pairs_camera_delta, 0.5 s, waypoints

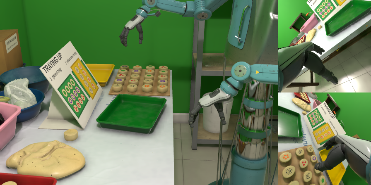R -31 -254 1695, 2 92 39, -89 19 -42, 69, tips 15 5 124, 21 89 125, 4 89 125. L 250 109 1217, 1 92 39, 100 -3 3, 96, tips 15 12 123, 21 -106 124, 4 -106 125. Base. Camera 1449, -1 -92 -39

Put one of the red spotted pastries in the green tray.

R: position x=+2 y=+112 z=+47 grip=-1 thumb thumb_x=+0 thumb_y=+0 thumb_z=+0 index index_x=+0 index_y=+1 index_z=+0 middle middle_x=+0 middle_y=+0 middle_z=+0 | L: position x=+2 y=+111 z=+47 | base forward=+0 left=+0 turn_left=+0.0
